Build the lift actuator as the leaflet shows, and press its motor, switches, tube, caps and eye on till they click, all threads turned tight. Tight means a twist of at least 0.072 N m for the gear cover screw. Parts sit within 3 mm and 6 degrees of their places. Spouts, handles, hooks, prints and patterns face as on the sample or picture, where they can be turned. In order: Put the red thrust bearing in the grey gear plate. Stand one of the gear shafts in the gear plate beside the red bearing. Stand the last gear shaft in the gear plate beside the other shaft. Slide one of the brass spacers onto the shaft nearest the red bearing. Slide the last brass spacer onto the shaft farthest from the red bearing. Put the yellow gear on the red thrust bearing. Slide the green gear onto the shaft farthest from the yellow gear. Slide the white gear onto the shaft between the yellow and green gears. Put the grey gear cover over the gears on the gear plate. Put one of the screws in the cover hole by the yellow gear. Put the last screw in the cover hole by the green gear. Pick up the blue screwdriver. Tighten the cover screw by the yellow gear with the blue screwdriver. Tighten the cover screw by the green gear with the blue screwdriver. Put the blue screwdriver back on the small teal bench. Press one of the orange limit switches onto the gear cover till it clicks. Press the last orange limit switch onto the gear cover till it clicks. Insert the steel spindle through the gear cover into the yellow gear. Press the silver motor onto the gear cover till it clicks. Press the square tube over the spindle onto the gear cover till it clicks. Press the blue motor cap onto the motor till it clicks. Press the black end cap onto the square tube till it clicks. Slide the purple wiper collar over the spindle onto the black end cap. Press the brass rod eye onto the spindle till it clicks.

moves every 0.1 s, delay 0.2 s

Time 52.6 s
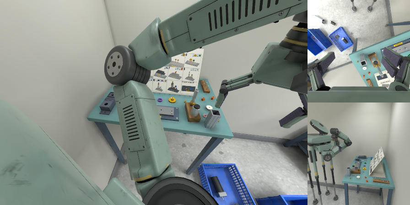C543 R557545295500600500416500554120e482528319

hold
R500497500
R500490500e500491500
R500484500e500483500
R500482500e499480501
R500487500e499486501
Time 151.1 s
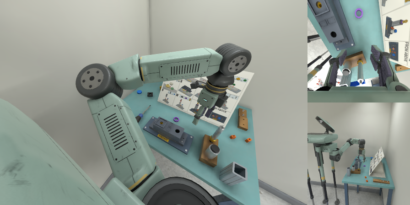C543 R553585324499600499579501562066e465538317

R559499501501516499500e557501519
R559499501501516499500e557504516
R559499502500516499500
R558499504500516499500
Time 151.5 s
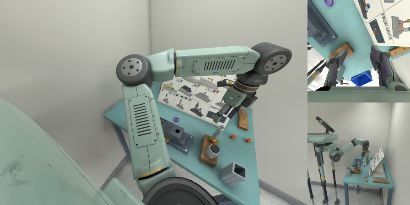C543 R577584324499600500590501543067e489536326

R557499506500515499500
R556499514501516499500
R553500524501517499500
R544500536501517499500
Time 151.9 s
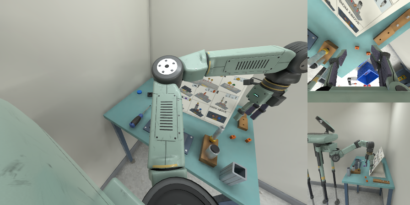C543 R602584325499600499598501521066e513538329

R538501544500517499500
R534502550501516499500
R532506549501515499500
R524521537501512499500
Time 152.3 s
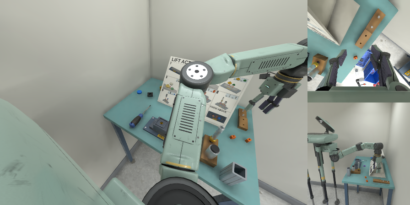C543 R621583338499600499600501497066e535542326

R516538523501508499500
R508546513
R502543506
R499534501501500499500
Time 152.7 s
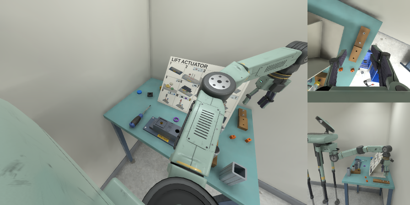C543 R632591352499600499598501480066e550550322

R499524501
R500513501
R500505500
hold
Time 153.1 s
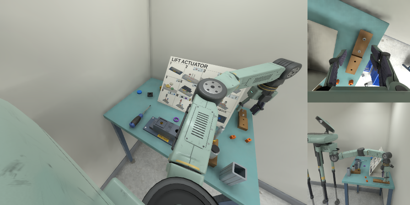C543 R633606354500600500598500479067e548556326

hold
hold
hold
hold
hold
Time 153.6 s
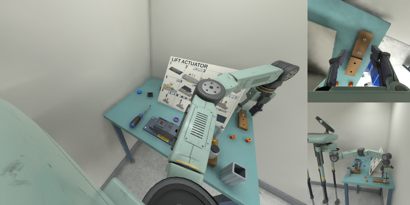C543 R633607354500600500598500479067e547557326

Re501495499
Re501485496
Re501477493
Re502475491
Re504476490
Re505476488
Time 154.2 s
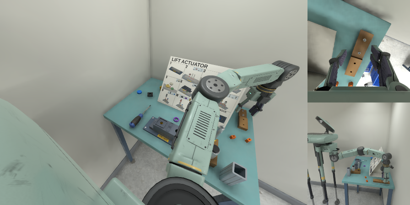C543 R633607354500600500598500479067e547551324

Re506477487
Re507480487
R500500500e508483487
Re509484486
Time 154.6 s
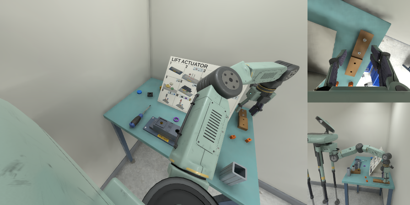C543 R633607354500600500598500479067e549542319

Re509485486
Re510486485
Re508490488
hold
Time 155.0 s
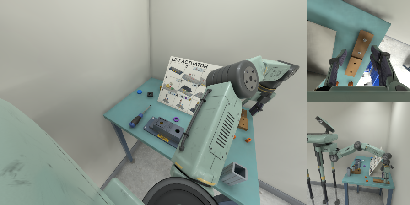C543 R633607354500600500598500479067e552535314

hold
hold
R500508499500501500460
R501514499500501500460e498508507
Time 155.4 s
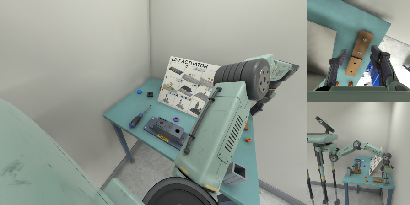C543 R633607354500600500598500479066e554532311

R501512500500500500460e498508507
R500505501500500500462
R500500500
hold
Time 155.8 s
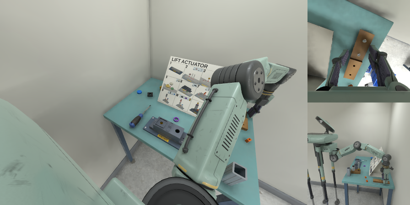C543 R633611353500600500598500478053e554534312

hold
hold
hold
R500500500500500500477
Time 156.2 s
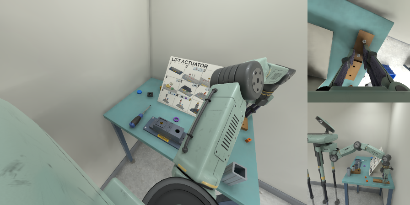C543 R633611353500600500598500478023e554534312

hold
hold
Re498502503
hold
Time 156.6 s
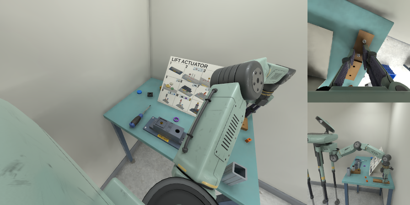C543 R633611353500600500598500478019e554534312

hold
hold
hold
hold
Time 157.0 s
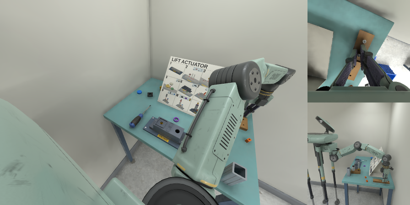C543 R633611353500600500597500478008e553535313

hold
R500487500e497500502
R500473500e495501504
R500458500e495500504
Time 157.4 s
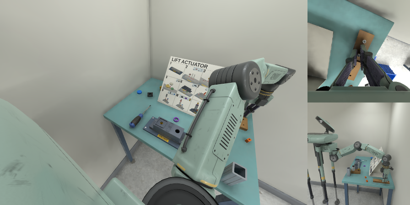C543 R633611353500600500598500478007e553535313

R500450500e498501502
R500444500e503502500
R499444500e508503496
R497443500e512499491
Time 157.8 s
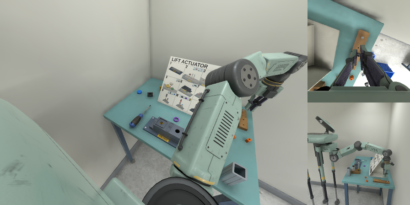C543 R633595353501600500597499478007e551535314

R493444499
R487445498
R482449497500499499500
R479460496499496495500e473484507
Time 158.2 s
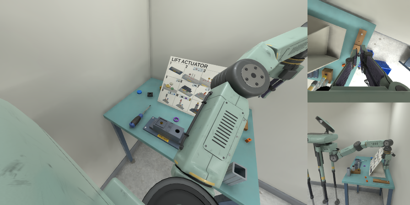C543 R632572353501600500598499478007e555534311

R476471497498494492500e454490520
R476478498498492490500e448493523
R470480496497487490500e442494521
R458481493496479491500e433499521
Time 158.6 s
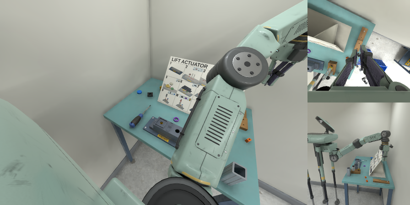C543 R623554352507600499598493483007e545528313

R449487492496475494500e433508520
R444494492496475497500e436510515
R443501492496477500500e440505506
R442506492496478503500e446506501
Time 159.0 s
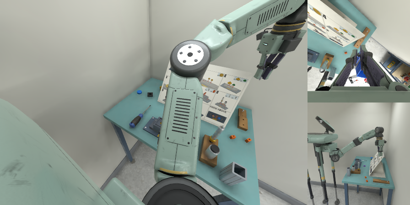C543 R607547350520598500598480509007e519527322

R441509492496478505500e451510500
R442510493496479505500e453508496
R442510493496479505500e451503489
R443509492497479505500e453500484
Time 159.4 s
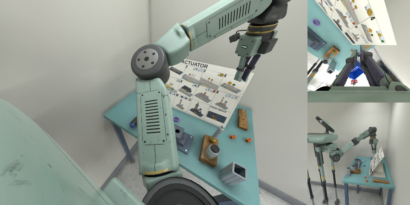C543 R584548347518598502590482540007e495530323

R443509492497479505500
R443509492497479505500
R443509492497480504500
R442510492497479504500e459508478
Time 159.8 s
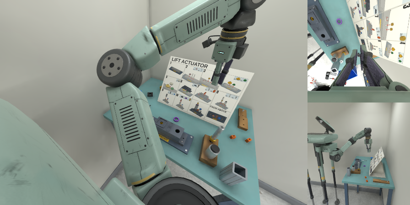C543 R559551343512599504574489566007e474531317

R442509492497479504500e462517483
R442509493496479505500e464516481
R442511493496478504500e464511474
R443513492497477504500e465509468
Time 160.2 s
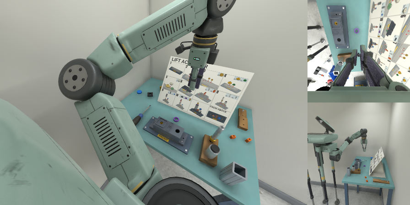C543 R536555340506600504552494585007e457534308

R446520492498477503500e465509463
R451528493498477502500e467505457
R459537495499482501500e471504457
R469545496500491500500e476511465
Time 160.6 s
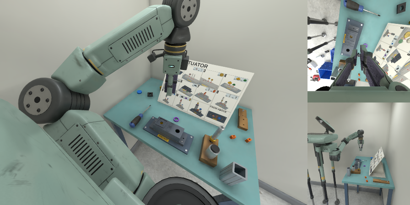C543 R515559337501600502526498596007e442539296

R480551498500498500500e481520479
R489555499
R496553499
R499546499
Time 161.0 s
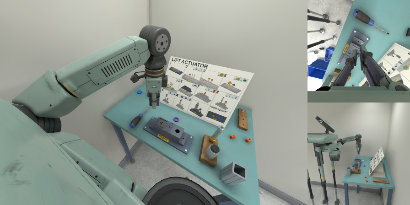C543 R499579335500600501506499600007e431544281

R500537500
R500528500
R500518500
R500508500
